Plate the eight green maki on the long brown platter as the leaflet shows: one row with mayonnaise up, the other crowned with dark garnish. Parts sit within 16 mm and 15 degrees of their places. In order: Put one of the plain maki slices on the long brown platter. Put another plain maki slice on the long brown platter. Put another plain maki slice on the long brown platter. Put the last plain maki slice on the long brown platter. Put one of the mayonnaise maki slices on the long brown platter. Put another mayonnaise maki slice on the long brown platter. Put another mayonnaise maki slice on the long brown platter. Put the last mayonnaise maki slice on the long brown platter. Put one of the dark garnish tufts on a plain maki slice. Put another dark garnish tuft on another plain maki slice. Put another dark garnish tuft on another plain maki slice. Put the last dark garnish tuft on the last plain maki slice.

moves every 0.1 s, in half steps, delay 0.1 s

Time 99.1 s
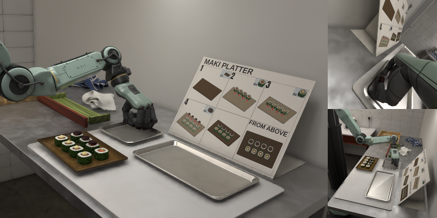C517 R486614561500600500586500448015t522533629i523581631m508553590r487548580e404570514

R506510505t500505500i501495500
R506514505i501495500
Ri501495500
Rt500497499i499500500
Rt500499498i500498499m500500498r500500498
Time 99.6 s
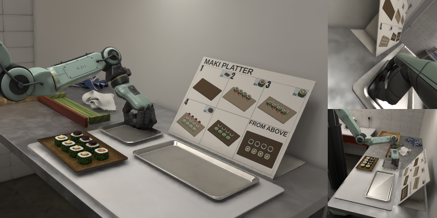C517 R486614561500600500585500448009t522536629i524576630m508553590r487548580e405570514

Rt500501499m500499496r500500496
R503510505i500497499
Rt500502500m500500496r500500496
Rt500502500m500500496r500500497
Ri500497500m500500496r500500497
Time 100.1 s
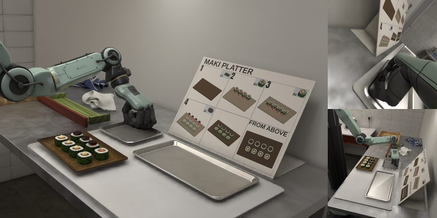C517 R486615561500600500585500448009t522536628i524575629m508552584r487548574e404570514

Rt500502499m500500496r500501497
Rt500503499r500501497
R505506504m500501497r500501498
R505498504
R506484505r500501499
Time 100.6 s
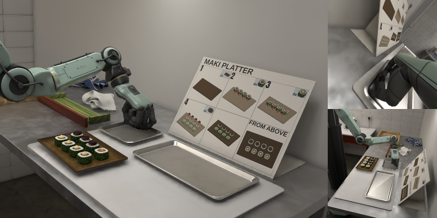C517 R486614561500600500586500448009t522536628i524575630m508553578r487549571e404570514

R506462505m500500501r500501500
R501448493t500502499m500500502r500500501
R492448462499494502500
R484460432499490502500t500503499i500497499
R479478413499490502500i501496499
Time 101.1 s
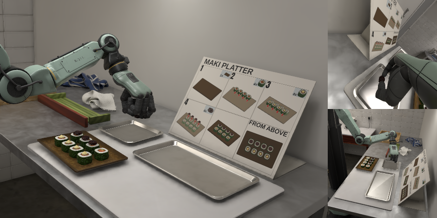C517 R483601553500600500587500452008t522536628i524575630m508553580r487550571e402573509

R476496403499490502500m500500499r500501499
R475504402499490502500
R474506403497490500500
R474506403497490500500m500500499
R475504402499490502500
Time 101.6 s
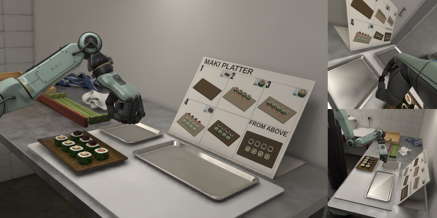C517 R474599525500600500592500460008t522536629i524574631m508553579r487551570e388582490

R476504403500490500500
R475506404498490499500
R474510406497490500500
R478514414499490502500
R484522435499492502500
